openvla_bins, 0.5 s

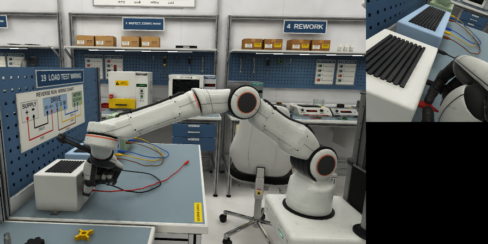R -319 239 940, -34 92 21, 6 -20 98, 0, tips 22 55 153, 26 80 156, 9 65 89, -14 62 79, -31 60 72. Base. Camera 467, 2 -98 -19

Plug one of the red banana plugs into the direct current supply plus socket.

131 128 128 128 128 128 0 126 127 128 128 128 128 128 128 128 128 128 128 128 128 128 128 128 128
